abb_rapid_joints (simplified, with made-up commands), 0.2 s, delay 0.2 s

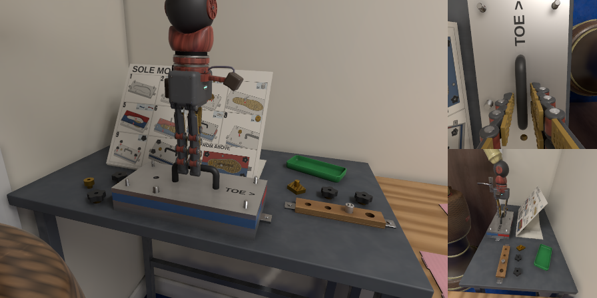R joints 11 6 39 102 0 32 -97, 498 -90 102, 1 0 -100, -100 7 -1, 22. Torso joints 246. Camera 17 -252 320, 92 19 -35, 21 -98 3
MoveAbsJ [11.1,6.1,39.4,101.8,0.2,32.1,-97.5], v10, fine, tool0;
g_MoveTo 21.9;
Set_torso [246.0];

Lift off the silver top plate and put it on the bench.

g_MoveTo 0.3;
